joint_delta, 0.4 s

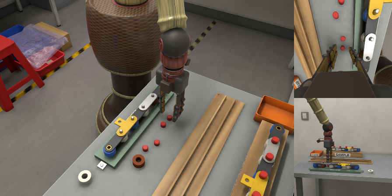R joints 53 27 35 85 0 32 48, 380 -465 825, 0 0 -100, -98 19 0, 44. Torso joints 235. Base. Camera 531 -1027 1481, -27 64 -72, 93 37 -1

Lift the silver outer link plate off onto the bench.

R537421497561501523462500 B500500500
